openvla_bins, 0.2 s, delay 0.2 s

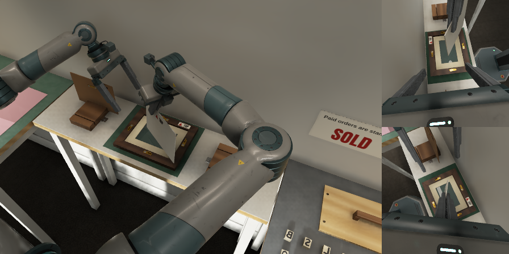R -130 -58 999, -30 38 88, 83 -35 43, 2. L -235 -112 1075, 42 75 50, -41 65 -63, 128. Base. Camera 897, 2 -65 -76

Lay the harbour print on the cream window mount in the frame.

119 127 129 128 118 119 0 100 109 129 132 129 128 255 128 128 128
